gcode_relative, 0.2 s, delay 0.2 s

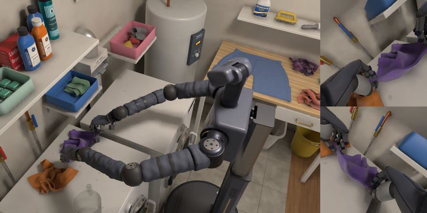R 708 69 913, 19 14 -97, 97 14 20, 2, tips 16 40 123, 21 57 126, 4 57 125, -12 53 122, -27 54 109. L 747 268 912, 17 -8 -98, -95 24 -19, 2, tips 16 -41 122, 21 -57 124, 4 -58 125, -13 -55 122, -28 -57 109. Base. Camera 97 990 2224, 18 -68 -71, -95 -32 6

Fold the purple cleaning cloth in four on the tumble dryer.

T1 G91 G1 X-10.8 Y-6.7 Z34.1 A-0.1 B-0.7 C-0.2 S0.0
T1 M100 (thumb) -0.4 0.9 -0.7
T2 G91 G1 X-12.9 Y-4.8 Z34.1 A-0.6 B-0.8 C-0.4 S0.6
T2 M100 (thumb) 0.0 -0.9 0.0
T2 M100 (middle) 0.0 1.1 0.1
T2 M100 (ring) 0.0 0.9 0.0
